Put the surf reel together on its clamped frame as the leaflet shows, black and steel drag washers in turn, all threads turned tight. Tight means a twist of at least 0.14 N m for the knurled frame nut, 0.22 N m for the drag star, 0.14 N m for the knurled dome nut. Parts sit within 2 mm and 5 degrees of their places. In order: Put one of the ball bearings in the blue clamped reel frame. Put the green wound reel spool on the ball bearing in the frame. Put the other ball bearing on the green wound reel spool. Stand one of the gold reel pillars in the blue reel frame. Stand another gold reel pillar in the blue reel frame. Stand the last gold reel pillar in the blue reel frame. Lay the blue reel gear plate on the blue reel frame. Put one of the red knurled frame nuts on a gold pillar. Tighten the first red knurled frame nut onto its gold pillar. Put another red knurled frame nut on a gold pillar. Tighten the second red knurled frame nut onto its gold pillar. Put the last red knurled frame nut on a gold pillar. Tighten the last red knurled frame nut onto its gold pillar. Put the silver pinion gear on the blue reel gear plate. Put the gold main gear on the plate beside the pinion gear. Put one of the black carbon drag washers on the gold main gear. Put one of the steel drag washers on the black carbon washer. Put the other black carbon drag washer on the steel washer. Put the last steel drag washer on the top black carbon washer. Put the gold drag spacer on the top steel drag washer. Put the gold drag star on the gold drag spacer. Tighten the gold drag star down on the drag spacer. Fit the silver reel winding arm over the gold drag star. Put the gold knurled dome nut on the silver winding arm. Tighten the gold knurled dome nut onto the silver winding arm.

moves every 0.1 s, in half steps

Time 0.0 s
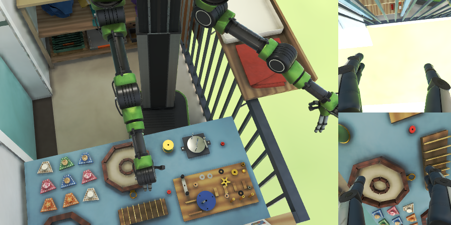C564 R490889355500600500506500400126t500425646i512574647m488574647e470803417 L701864423500600500494500600126t500575645i512426647m488426647e635783454

R497500503 L497500503
hold
hold
hold
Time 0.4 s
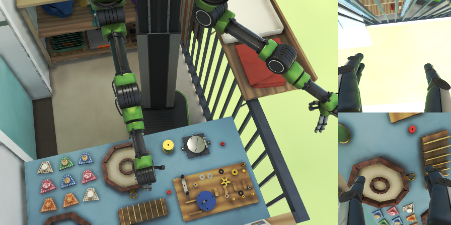C564 R490889355500600500506500400126t500425646i512574647m488574647e470803417 L701864423500600500494500600126t500575645i512426647m488426647e635784454

L494498503
hold
hold
hold
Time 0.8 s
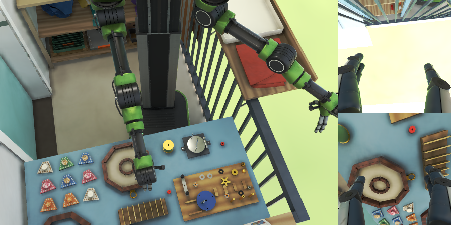C564 R490889355500600500506500400126t500425646i512574647m488574647e470803417 L701864423500600500494500600126t500575645i512426647m488426647e635783454

hold
R497500500499500499500 L496500499499500499500t500499500i500501500m500501500
R496494478489502498500e495518506 L493498475496506496500t500491500i500509500m500509500
R492486452477504495500e488538513 L489496447493512493500t500488500i500512500m500512500
R492478438469504493500e484554520 L486496430490514490500t500489500i500511500m500511500e467570480
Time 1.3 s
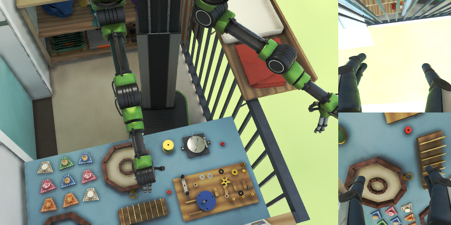C564 R490888352501600495505495400126t500425646i512574647m488574647e470805417 L701864419501600499497502600117t500568646i512434647m488434647e634784453

R489472435467504491500e480556525 L480496427490514490500t500489500i500511500m500511500e464576483
R488468440467504491500e482550522 L477494430490514490500t500489500i500511500m500511500e467556480
R486466441466506493500e484540518 L479494431490514490500t500489500i500511500m500511500e472524477
R483454436459506492500 L471490422488518489500t500489500i500511500m500511500e468524473
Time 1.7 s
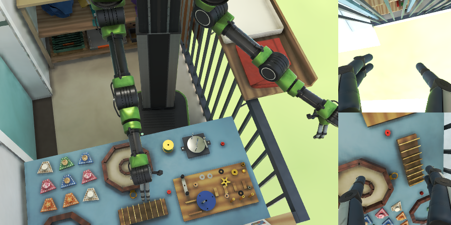C564 R488883341505597478502478403126t500425646i512574647m488574647e467814421 L698863407506600493505507600091t500555646i512447647m488447647e629794450

R474430427447508489500 L459486400484522485500t500489498i500511497m500511497
R464404421436508487500 L443482376480528484500t500489494i500511493m500511493
R453372430426510486500 L424476359477532481500t500488488i500512487m500512487
R444348448420512486500 L405468352474536478500t500488485i500512486m500512486
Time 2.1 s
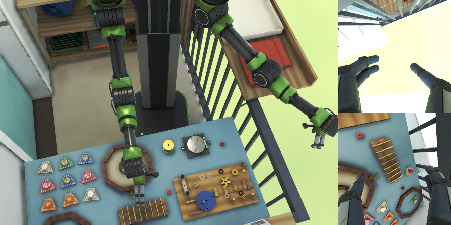C564 R484870328509585449496449414126t500425646i512574647m488574647e462824427 L691860389512598482519515597062t500541640i512462640m488462640e621801444

R440330477420512486500 L387462354471538479500t500489489i500511490m500511490
R438322505422510488500 L371458362469540480500t500489494i500511495m500511495
R438320532423510489500 L358452377469540480500t500499500i500500499m500500499
R440324556427510490500 L347448389469540480500t500490496i500507498m500507498
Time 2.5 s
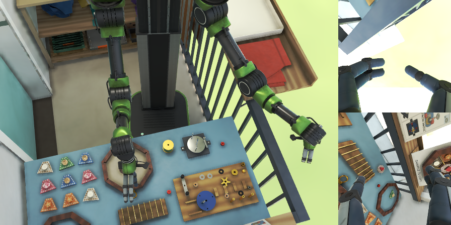C564 R475842325510556418487419443126t500425646i512574647m488574647e457837437 L673854366518592465541526588038t500528630i512473631m488473631e607814440

R441332576432510491500 L336444406468540481500t500497499i500502500m500502500
R444340590436508493500 L330442422467540483500t500490495i500508498m500508498
R450358595445508495500 L325438439467538483500t500499502i500502501m500502501
R458378592452506496500 L320436456467538483500t500494499i500504499m500504499
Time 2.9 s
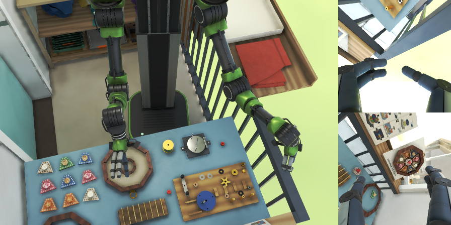C564 R466816337507524403481405475126t500425646i512574647m488574647e453847448 L647845351517582446561534571026t500521627i512478630m488478630e592826441

R469406578465506497500 L318432473468538484500t500502502i500499501m500499501
R478434559473504497500 L317432492467538486500t500502501
R486460539483502498500 L318430509468538487500
R492478523 L320430524467538489500
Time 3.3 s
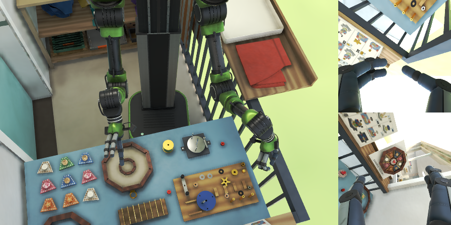C564 R462802347505507400479403492126t500425646i512574647m488574647e452850454 L618834348511570430577539551028t500523629i512478630m488478630e578837446

L325428542467538489500
L331428556467536489500
R499500504 L347434565471534490500
L368440566474530493500
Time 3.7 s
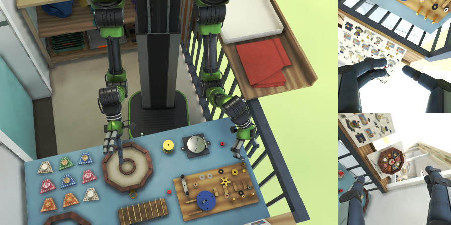C564 R461801349505505400479403494126t500425646i512574647m488574647e452851454 L591822355500556417587540528029t500523629i512477630m488477630e567846455

L400454558480524495500
L431468545484516496500
L459482530490510499500
L478490518
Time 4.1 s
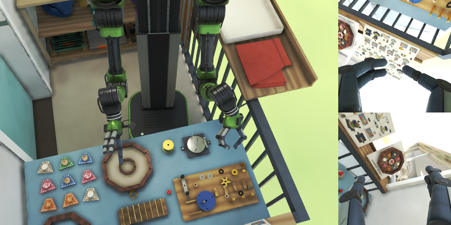C564 R461801349505505400479403494126t500425646i512574647m488574647e452851454 L578815362493548413591540514029t500523629i512477630m488477630e562850460

L488496510497504500500
L495498506
hold
hold
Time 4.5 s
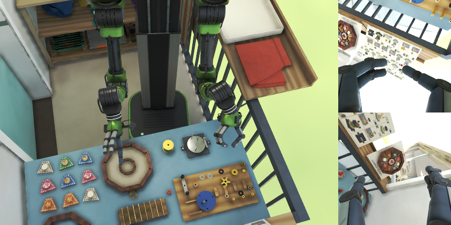C564 R461801349505505400479403494126t500425646i512574647m488574647e452851454 L576815363491547412591540512029t500523629i512477630m488477630e562851461

hold
hold
hold
R499500504 L502502504
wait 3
R500502503
hold
hold
R500506503 L499506504
R500518503e500518500 L499518504e500516497
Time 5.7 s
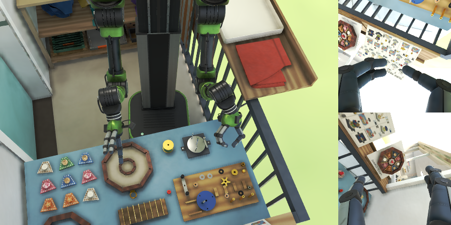C564 R461801349505505400479403494126t500425646i512574647m488574647e452851455 L576815363491547412591540512029t500523629i512477630m488477630e562851461

R500536503e501536499 L500536503e500534497
R500552503e501550499 L499550501e500548494
R500554503e500554497 L500554500e500554494
R500546503e501548496 L499548501e500546494
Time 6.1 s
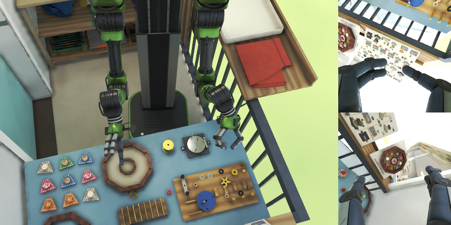C564 R461809349505505400479403494126t500425646i512574647m488574647e452857455 L576822363491547412591540512029t500523629i512477630m488477630e562857462

R500530503
hold
hold
hold
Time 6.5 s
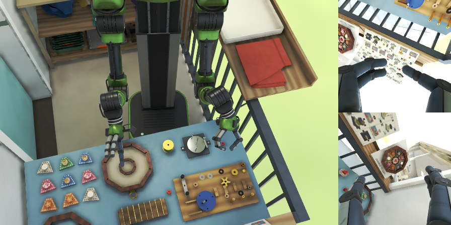C564 R461811349505505400479403494126t500425646i512574647m488574647e452861455 L576825363491547412591540512029t500523629i512477630m488477630e562861461

hold
hold
R505526510 L501520501510508493500
R511556521 L503538500521518484500
R517592538501498499500 L507562501534530472500
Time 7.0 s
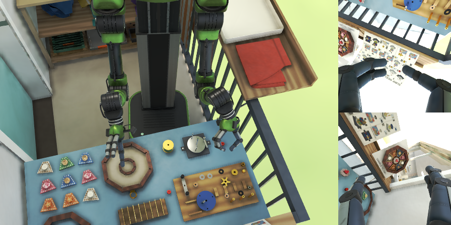C564 R462815350505506400479403493126t500425646i512574647m488574647e452863457 L576827363490551415592537511029t500523629i512477630m488477630e562861461

R522620553503496497500 L512580505544542464500
R524640571 L516594512552550458500
R526652587504496496500 L523602519559556457500
R525654602504496496500 L531604526562560454500
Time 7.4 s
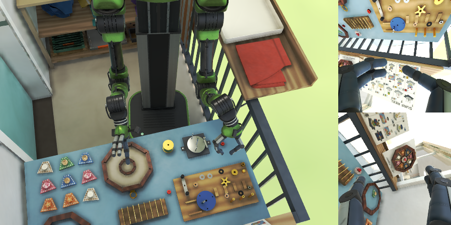C564 R466835359507507400477403492126t500425646i512574647m488574647e451871478 L578841365484574435599516494029t500523629i512477630m488477630e564861461

R522652615504496496500 L539602531563562455500
R516644627506496497500 L545596536563564455500
R512636637 L551590539562566459500
R507624645504496498500 L551578539558562464500
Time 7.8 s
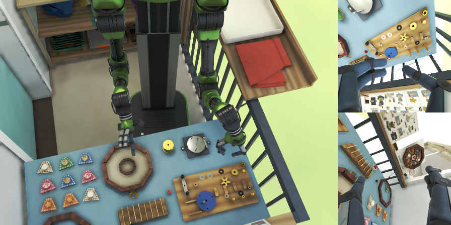C564 R469858378509509401476404489126t500425646i512574647m488574647e448874508 L585857370488594469593500462029t500523629i512477630m488477630e566860460

R502614654504496498500 L551566536551556468500
R497602663504496498500 L542548531540544474500
R492588664504496498500 L531534523528532482500
R489570656504496498500 L519520515518520489500
